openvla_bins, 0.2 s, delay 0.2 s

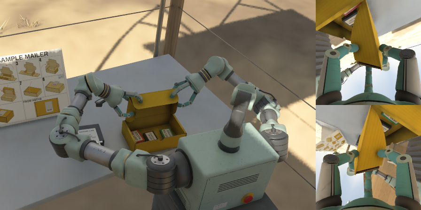R 72 -30 1839, -80 60 2, 38 53 -76, 55, tips 0 -35 146, 30 17 145, -33 19 146. L -103 0 1767, 69 35 63, -42 -52 74, 58, tips 0 37 145, 31 -18 146, -33 -18 146. Base. Camera 1291, 12 -78 -62

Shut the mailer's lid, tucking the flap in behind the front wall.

128 128 128 128 128 128 64 128 130 127 128 128 128 129 128 128 128 128 128 128 128 128 68 128 128 128 128 128 128 128 128 128 128 128 128
